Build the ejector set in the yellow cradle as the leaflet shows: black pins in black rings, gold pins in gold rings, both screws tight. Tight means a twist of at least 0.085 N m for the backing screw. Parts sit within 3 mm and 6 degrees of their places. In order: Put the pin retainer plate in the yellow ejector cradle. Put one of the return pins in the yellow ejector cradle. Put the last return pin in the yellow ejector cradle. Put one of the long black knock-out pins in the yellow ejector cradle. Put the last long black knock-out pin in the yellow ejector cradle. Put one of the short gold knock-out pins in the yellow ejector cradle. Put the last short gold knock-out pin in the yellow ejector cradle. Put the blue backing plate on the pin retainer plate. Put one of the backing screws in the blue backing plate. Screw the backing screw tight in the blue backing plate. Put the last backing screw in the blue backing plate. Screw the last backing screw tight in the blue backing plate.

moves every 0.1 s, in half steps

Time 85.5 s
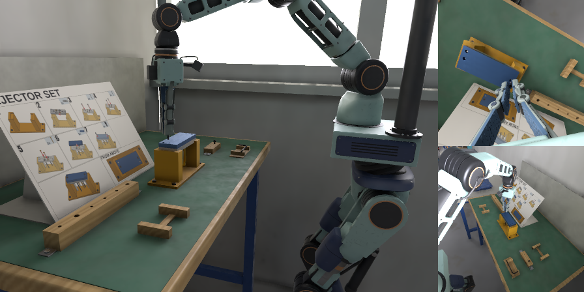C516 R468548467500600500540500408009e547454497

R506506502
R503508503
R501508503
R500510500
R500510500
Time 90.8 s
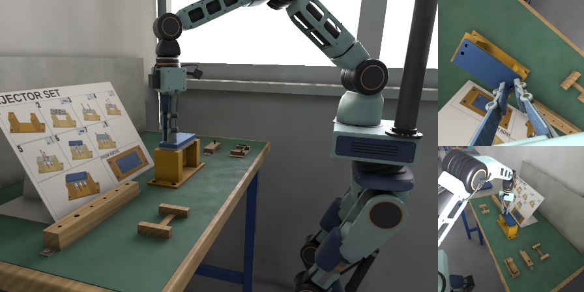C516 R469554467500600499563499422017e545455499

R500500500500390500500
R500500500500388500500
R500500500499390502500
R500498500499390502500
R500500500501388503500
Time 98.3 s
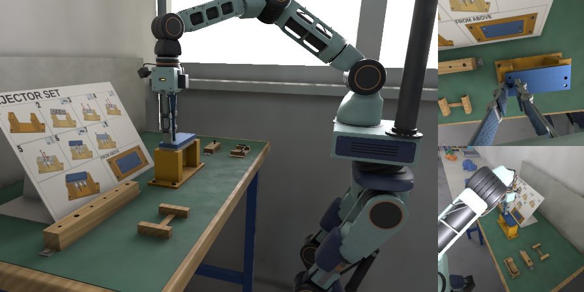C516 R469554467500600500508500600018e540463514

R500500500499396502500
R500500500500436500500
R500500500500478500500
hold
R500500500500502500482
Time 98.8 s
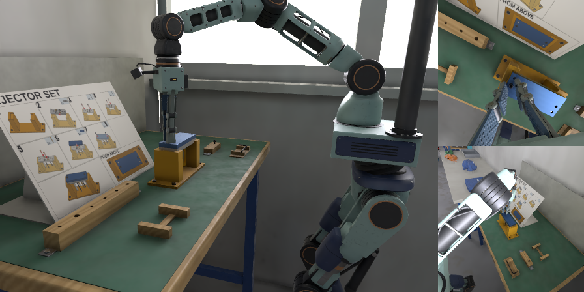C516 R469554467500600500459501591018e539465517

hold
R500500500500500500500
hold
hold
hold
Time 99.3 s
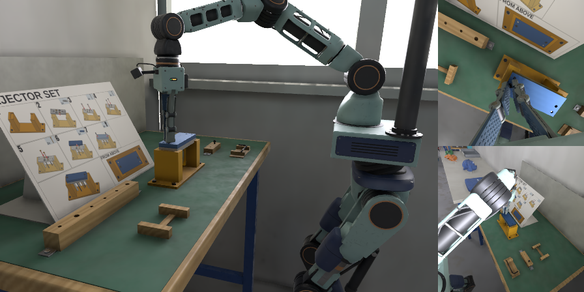C516 R469554467500600500459501591008e539465517

hold
hold
R500502500500546500500
R500502500501592498500
R500502500501610498500
R500502500501610498500
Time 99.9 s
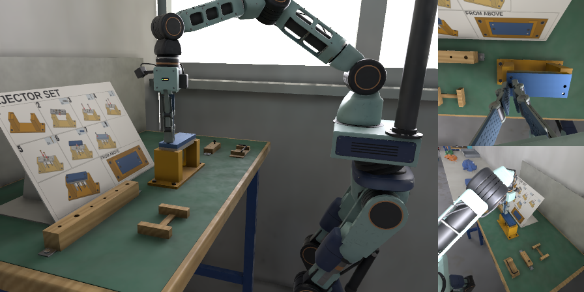C516 R469554467500600499512500599008e540462514

R500502500501612498500
R500502500501612498500e507490481
R500502500501610498500
R500502500499610497500
R500502500499610497500
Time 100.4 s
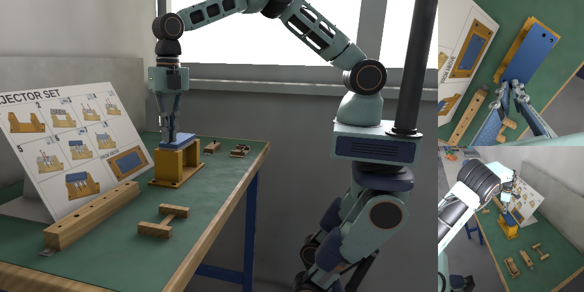C516 R469554467500600499592500539008e543459508

R500502500501610498500
R500502500501612496500
R500502500501610498500
R500502500501610498500
R500502500501612498500
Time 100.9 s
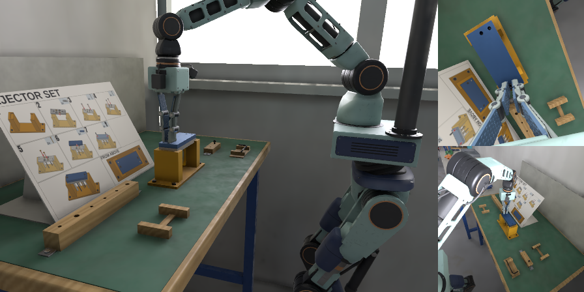C516 R469554467500600499580500440008e545456501

R502502501501610498500
R501504503501610498500
R501504503501610498500
R501504503501610498500
R501504503501610498500
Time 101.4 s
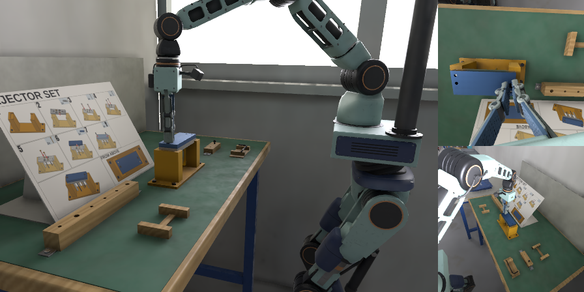C516 R469554467500600499499499400008e547454493

R501504503501610498500
R501504503501612498500
R501504503501610498500
R501504503501610498500
R501504503501612498500
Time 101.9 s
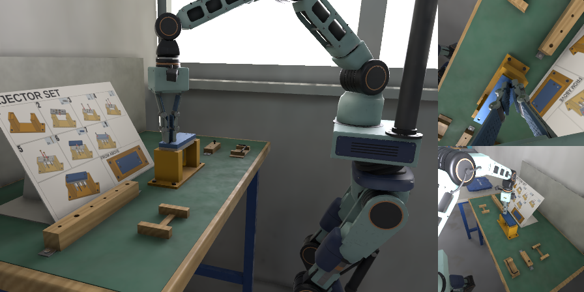C516 R469553467500600499413500450008e549454486

R501504503501610498500
R501504503501610498500
R501504503501612498500
R501504503501612498500
R501504503501610498500
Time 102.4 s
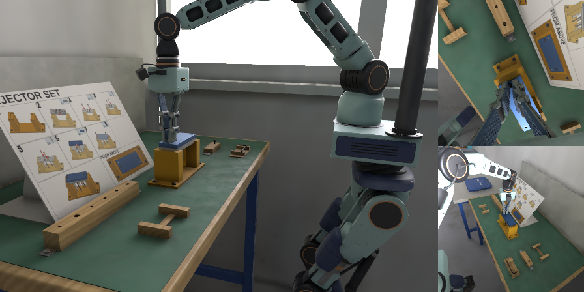C516 R469553467500600499413501550008e550455479

R501504503503596499510
R501504503503518499500
R501504503500436500500
R499500502500396500500
R500500500500388500500
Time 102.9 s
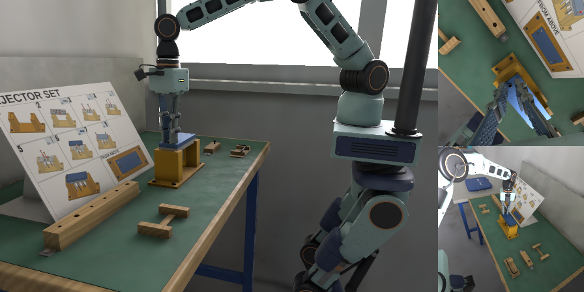C516 R469554467500600499423501564018e550455479

R499500497500388500500
R501500498499390502500
R501498498499390502500
R500498500500390500500
R498500499500390500500
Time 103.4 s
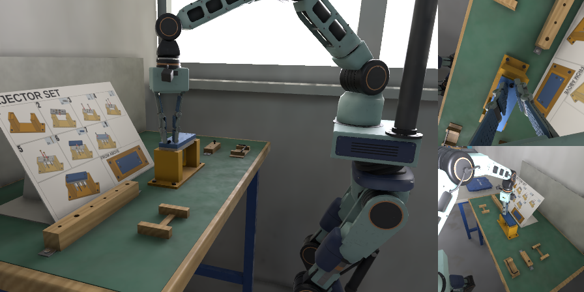C516 R469554467500600500411500455018e549454486

R498502499500390500500
R500500500499388502500
R500500500499388502500
R500500500500388500500
R500500500500388500500
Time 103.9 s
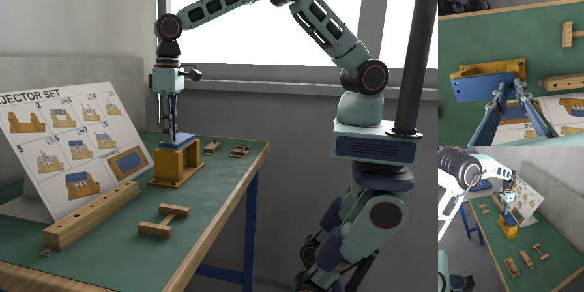C516 R469554467500600500494500400018e547455493

R500500500499390502500
R500500500499390502500
R500500500500390500500
R500500500500390500500
R500500500499390502500
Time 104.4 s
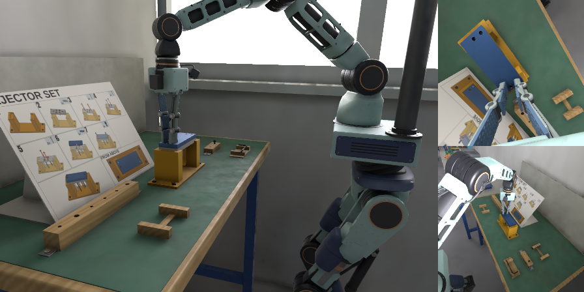C516 R469554467501600499584499445018e545456500

R500500500499390502500e491508533
R500500500499388502500
R498500499499388502500
R500500500501390503500
R500498500501390503500
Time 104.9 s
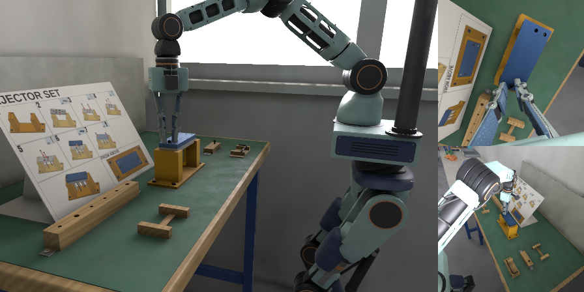C516 R469554467500600500589500545018e542459508

R501500498499390502500
R500500500499390502500
R500500500499390502500
R500500500499390502500
R500500500499388502500
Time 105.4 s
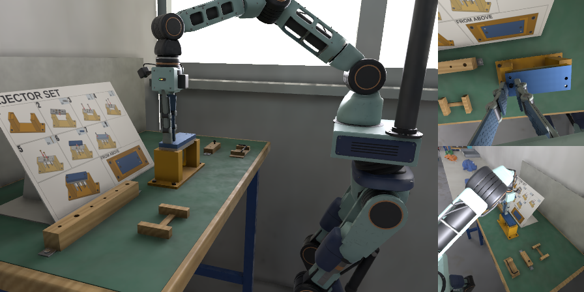C516 R469554467500600499507501600018e540463514

R500500500501396503500
R500500500500436500500
R500500500500478500500
hold
R501500498500500500482
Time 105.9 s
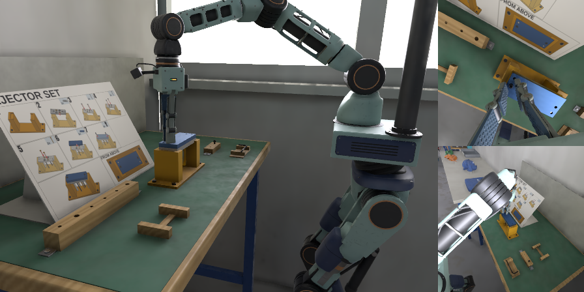C516 R469554467500600499458501591018e539465517

hold
hold
hold
R500500500
hold
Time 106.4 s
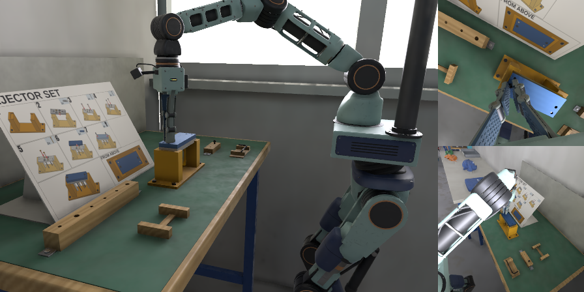C516 R469554467501600499458501591008e539465517

hold
hold
R500500500500546500500
R500500500501594498500
R500500500501612498500
R500500500501610498500e508486482
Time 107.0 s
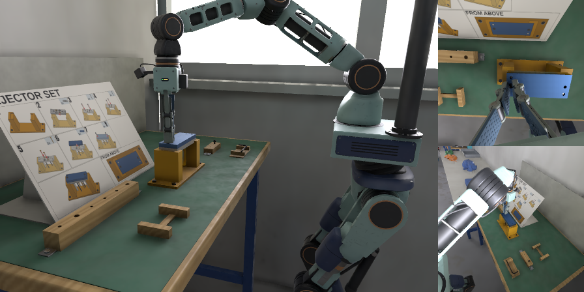C516 R469554467501600499501501600008e540462514

R500500500501610498500
R500500500501612498500
R500500500501612498500
R500500500501610498500
R500500500501610498500
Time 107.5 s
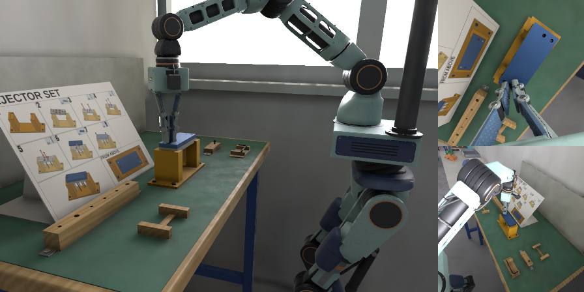C516 R469554467500600499592500539008e542459508

R500502500501610498500
R500502500501612498500
R500502500501612498500
R500502500501610498500
R500502500501610498500
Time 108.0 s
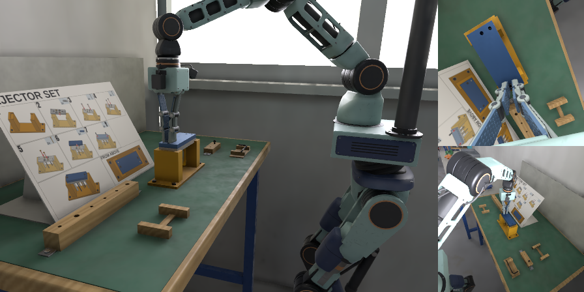C516 R469554467500600499586499450008e545456500

R500502500501612498500
R500502500501612498500
R499502502501610498500
R499502502501608498500
R499502502500612500500
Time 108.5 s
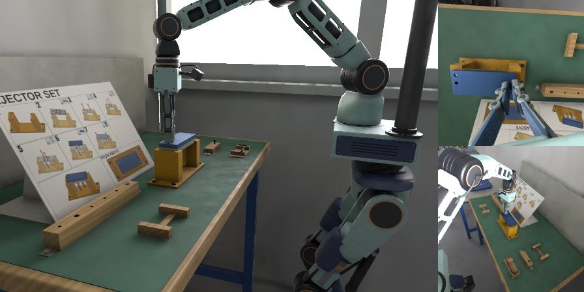C516 R469554467501600499500499400008e547455493

R499502502500612500500
R499502502501612498500
R499502502501610498500
R501502503501610498500
R501502503503612499500
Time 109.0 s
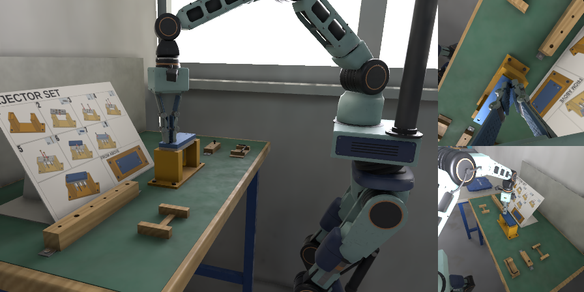C516 R469554467501600499413500450008e549454486

R501502503503612499500
R501502503501612498500
R501502504501612498500
R501502504503610499500e505504480
R501502504503612499500
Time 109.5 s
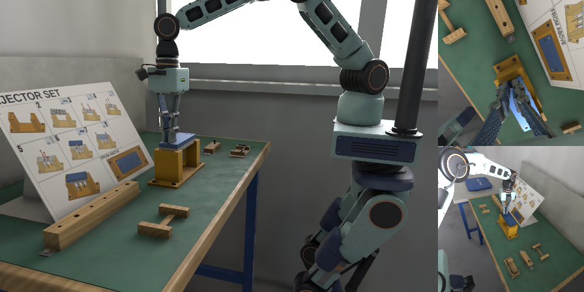C516 R469554467500600499413501550008e550455480

R501502504501596498510
R501502504502518501500
R501502503502438501500
R500500500500400500500
R501500498500392500500
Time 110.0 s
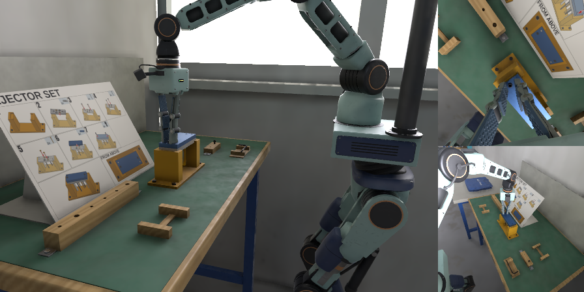C516 R469554467500600499417501556018e550455480

R501500498500392500500
R501500498500390500500
R498500499499392502500
R500500500499392502500
R500500500500392500500
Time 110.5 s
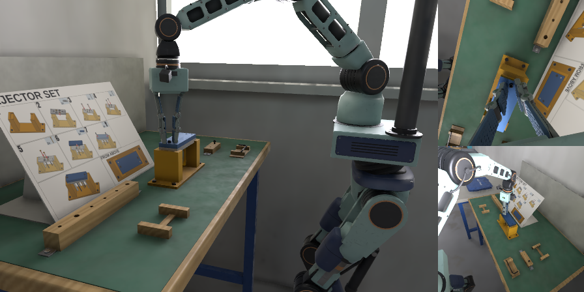C516 R469554467500600499409500459018e548454487

R500500500500390500500
R500500500499394502500
R500498500499392502500
R500498500500392500500
R500502500500392500500
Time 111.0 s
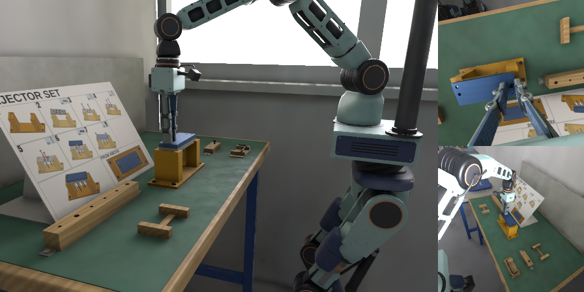C516 R469554467500600500487500401018e547454494

R498502499499392502500
R500500500499390502500
R500498500500390500500
R500500500500392500500
R500500500499394502500
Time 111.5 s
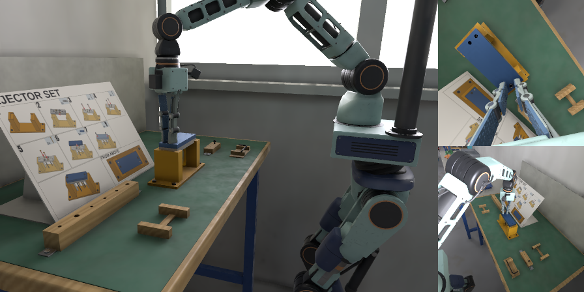C516 R469554467501600499578499437018e544456501

R500500500499392502500
R500500500499392502500
R500500500499392502500
R501500498501392503500
R501500498501392503500
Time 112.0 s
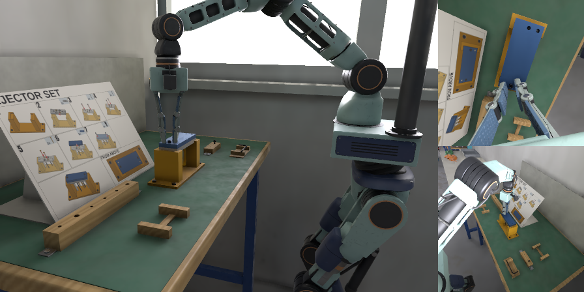C516 R469554467500600499594500533018e543458507

R500500500499392502500
R499500502499392502500
R500500500499392502500
R501500498500400500500
R498500499500436500500
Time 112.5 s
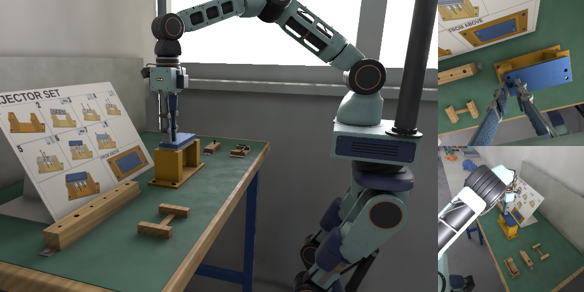C516 R469554467500600499532501595018e540462513

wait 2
R502500501500500500500
hold
R500500500
hold
R500502500
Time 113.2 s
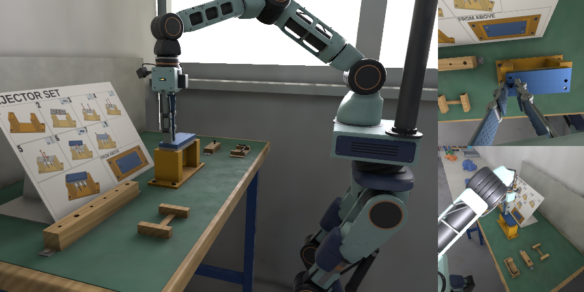C516 R469554467501600499514501599018e540462514

R500502500500500500482
hold
hold
hold
R500500500500508500500
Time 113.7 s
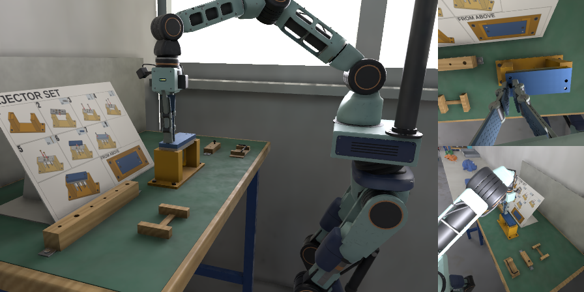C516 R469554467501600499514501599008e540463514

R500500500500542500500
R500500500500578500500
R500500500501596498500
R500500500501598498500
R500500500501598498500
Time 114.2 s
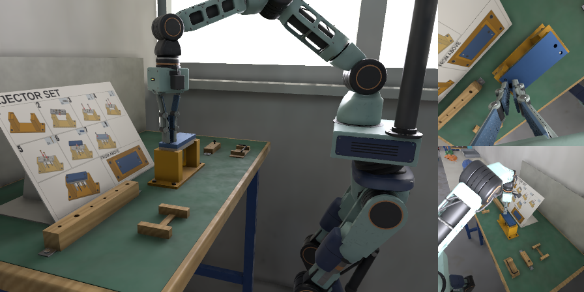C516 R469554467500600499572500569008e542460510

R500500500501600498500e507492481
R500500500501600498500
R500500500501598498500
R500502500501600498500
R500502500501600498500
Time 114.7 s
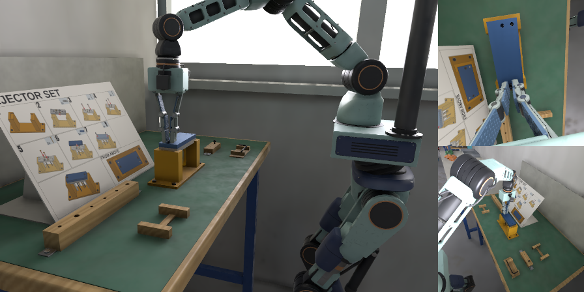C516 R469554467500600499596500473008e544457504

R500502500501600498500
R500502500501600498500
R500502500501600498500
R500502500501600498500
R500502500501598498500
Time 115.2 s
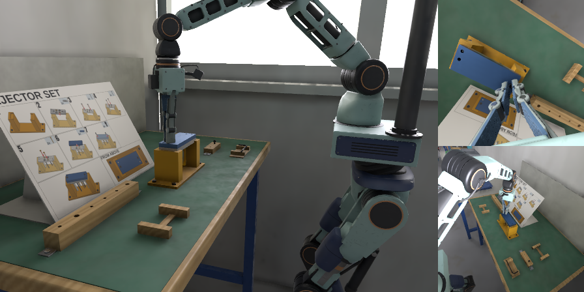C516 R469554467501600499534499406008e546455497

R499502502500598500500
R499502502500586500500
R499502502501576498500
R499502502501572498500
R499502502500570500500
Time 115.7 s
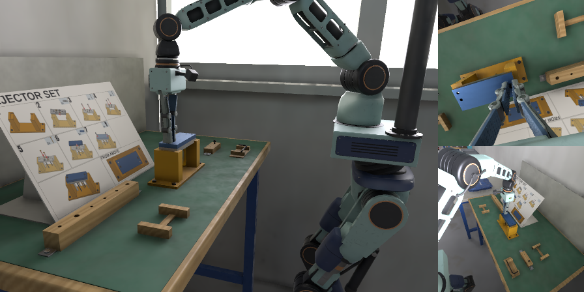C516 R469554467501600499460499408008e547455492

R501502503500570500500
R501502503500570500500
R501502503501570498500
R501502503501570498500
R501502503501570498500
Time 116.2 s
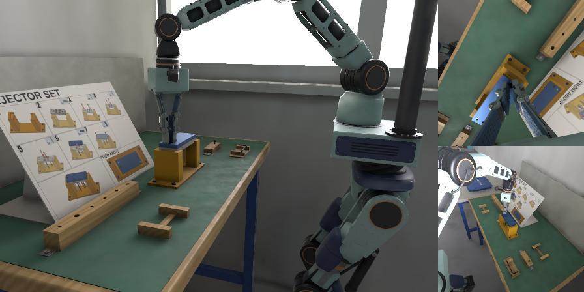C516 R469554467500600499412500452008e548454487

R501502503503566499500
R501502503503550499500
R500500500500478500500
hold
hold
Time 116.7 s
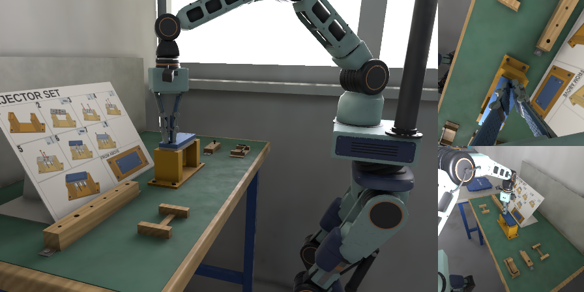C516 R469554467500600499408500461008e549454486

hold
hold
R500500500498526499500
R500500500498550499500
R500500500500538500500
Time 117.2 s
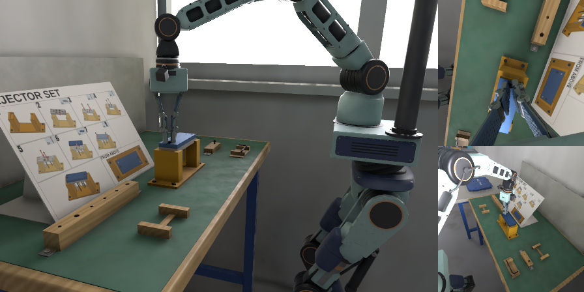C516 R469554467500600498402500481008e549454485

hold
hold
R500500500500500500518
hold
hold
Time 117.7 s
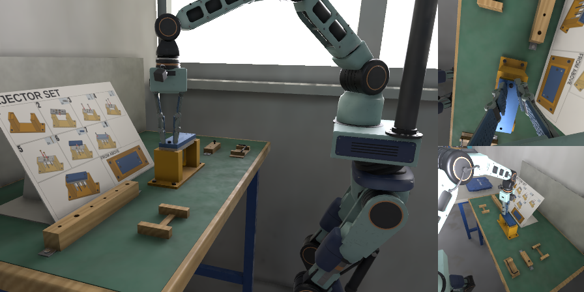C516 R469554467500600499401500483025e549454485

hold
hold
hold
R504476512500496500500
R510456527500492500500
R517464548500480500500
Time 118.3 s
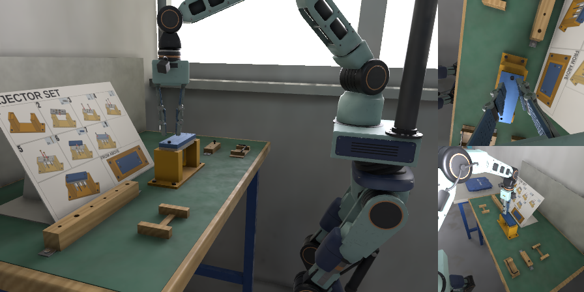C516 R470549470500600499402500481026e551452486

R522488565500468500500
R523500574500464500500
R527502575502462501500
R528502573502462501500
R526500572500464500500
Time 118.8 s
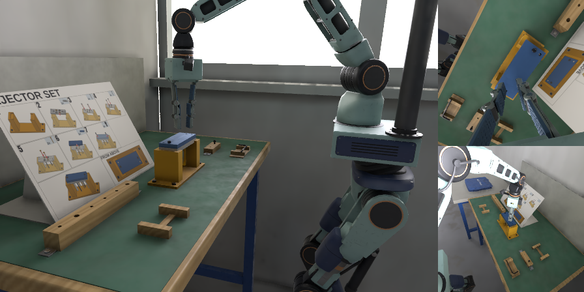C516 R477548488500600499414499449026e557444497

R525500574501464498500
R525502574501462498500
R525502574502462501500
R526502572502462501500
R524500572500462500500
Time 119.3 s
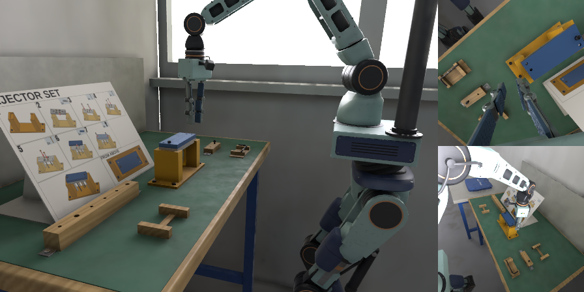C516 R484548510500600499440499420026e562440506

R525502574500462500500
R525502574500462500500
R526502572503462499500
R525502574503464499500
R525504574500464500500
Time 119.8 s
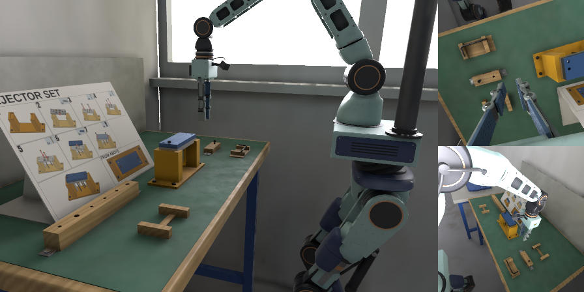C516 R491549530500600499471499404026e566438516

R526510577500464500500
R527524579502464501500
R524546570502474501500
R521564560500482500500
R517576548
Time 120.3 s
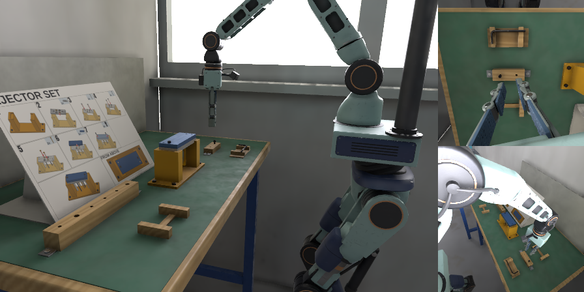C516 R497560549500600498496498400026e566440525

R514578539
R511568529502500501500
R509552522
R506528513
R502510505
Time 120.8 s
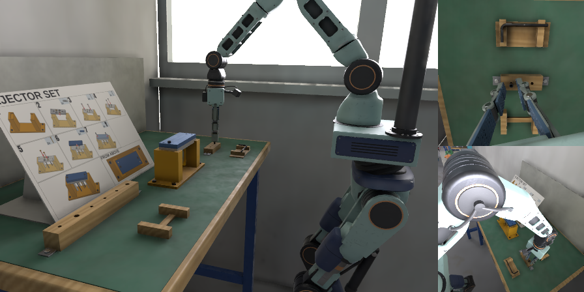C516 R500574555500600499496499400026e560447532

hold
hold
R498506499
R496512499500500500474
hold
hold
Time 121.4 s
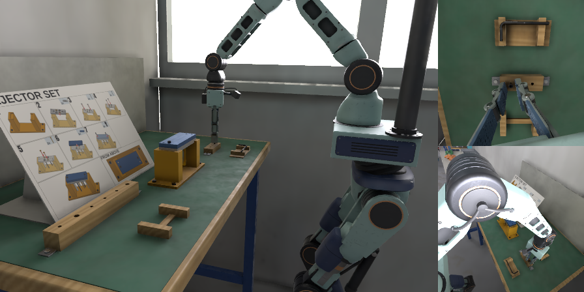C516 R499576555500600499496499400016e559447532

hold
hold
hold
hold
hold
R499476497
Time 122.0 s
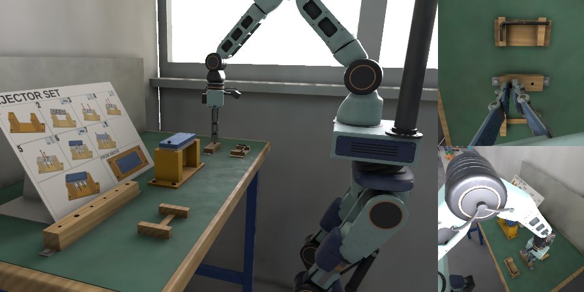C516 R499576555500600499496499400008e559447532

R496450492502496501500
R492430474502482501500
R485422457501468498500
R480420449501464498500
R479422446498464499500
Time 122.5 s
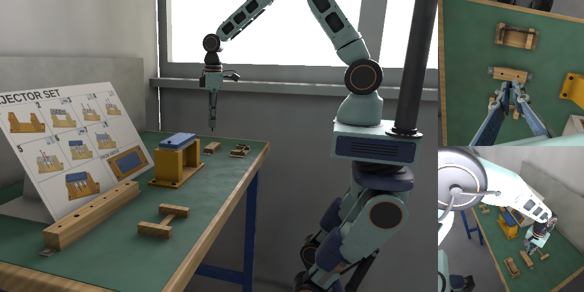C516 R497560549500600500512500401008e566440526

R481434445498462499500
R481448445500462500500
R478464442500462500500
R479478440500464500500
R479490440500464500500
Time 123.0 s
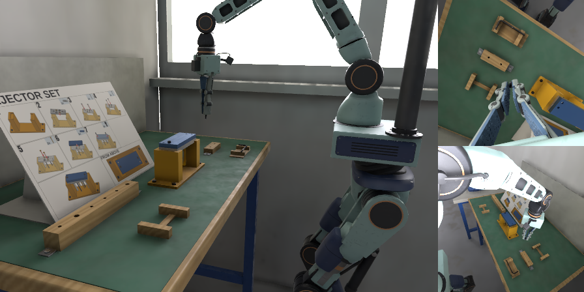C516 R491545532500600500548500412008e569437521

R479498440500462500500
R479502440498462499500
R479500440498464499500
R479500440500464500500
R477500439499464502500
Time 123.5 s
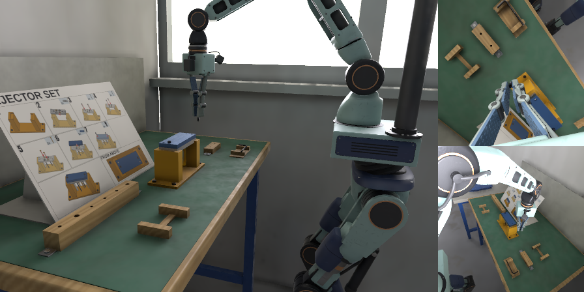C516 R485544515501600500576499435008e565440518

R479500440499462502500
R479500440499462502500
R479502440500464500500
R480502442500466500500
R484514454500474500500
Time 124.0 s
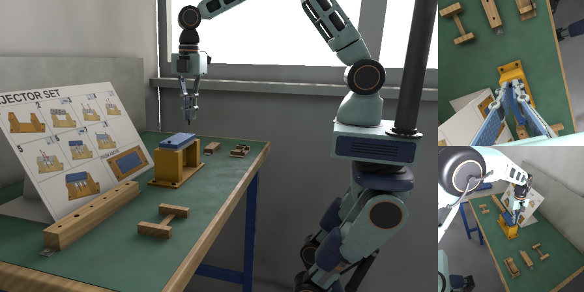C516 R479545499501600500593499464008e559443515

R491522471499482502500
R496518488
hold
R500500500500500500500
hold
